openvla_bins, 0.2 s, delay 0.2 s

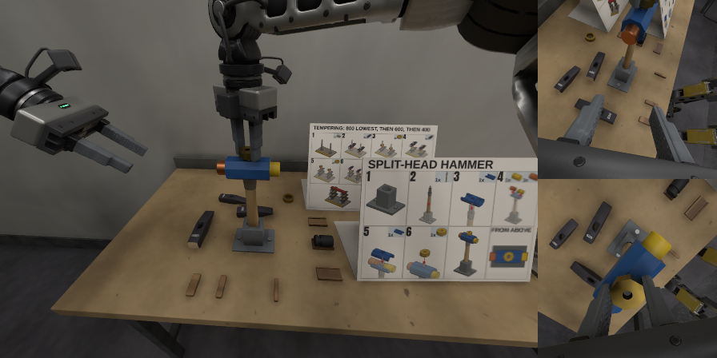R -43 -57 367, 0 82 58, 75 38 -53, 35. L -258 -42 337, 70 52 49, 15 57 -81, 55. Base. Head -12 35. Camera 461, 0 -82 -57

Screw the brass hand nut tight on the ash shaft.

128 128 128 129 177 162 0 128 128 128 128 128 128 126 128 128 128 128 128
